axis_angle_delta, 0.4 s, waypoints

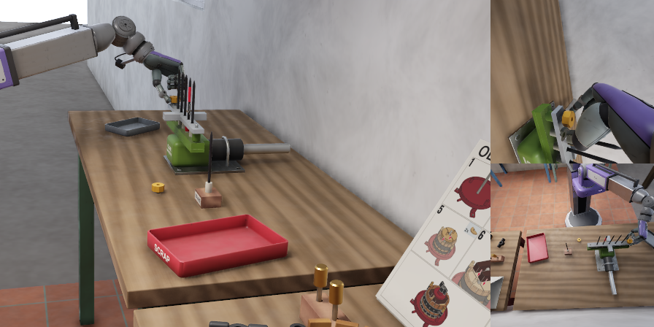R 827 -18 158, 2 -62 -79, 100 3 0, 14, tips 15 25 122, 15 71 123, 6 37 87, -9 31 78, -19 32 70. Base. Camera -19 -1602 536, 54 79 -30, 83 -55 7

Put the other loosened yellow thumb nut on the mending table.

position: 0.0 0.4 0.0; rotation: 0.05 -0.01 1.00 3.7; gripper: 0.0; thumb: 0.0 0.7 -0.2; index: 0.0 -0.7 0.0; middle: -0.1 -0.1 -0.1; ring: -0.1 0.0 -0.1; little: 0.1 0.0 0.0
base: 0.0 0.0 0.0
